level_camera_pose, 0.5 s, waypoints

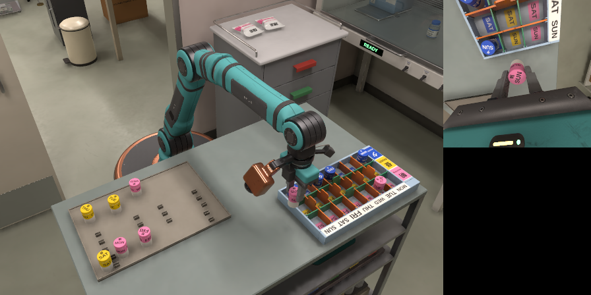R 191 862 798, -1 100 0, 53 0 -85, 33. Base. Camera 1869, -1 65 76, 100 2 0
R548716449499600500553500415033 B500500500

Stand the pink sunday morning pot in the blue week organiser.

R567718444500600500553500415027
